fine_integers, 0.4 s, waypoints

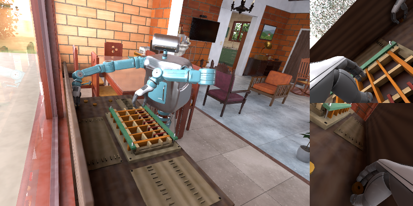R 689 -291 -3, 0 0 -100, 66 75 0, 33, tips 16 22 124, 24 70 125, 7 69 125. L 504 169 136, 0 0 -100, -97 23 0, 40, tips 15 -20 124, 24 -74 125, 7 -75 125. Base. Camera 1191 853 586, -71 -58 -40, -67 73 13
68868,-29062,-286,-11061,-29373,-25,3292,1553,2193,12391,2354,7050,12532,678,6920,12480,50396,16950,13578,-19538,24587,72,3980,1472,-1971,12449,2379,-7448,12539,667,-7454,12542,0,0,0

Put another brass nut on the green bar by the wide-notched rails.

68869,-29062,-517,-11071,-29394,-15,2192,1557,2579,12391,2355,6273,12536,678,6198,12500,48619,6502,13564,-17512,26093,4,3998,1486,-1942,12451,2376,-7456,12537,590,-7469,12537,-4,25,0
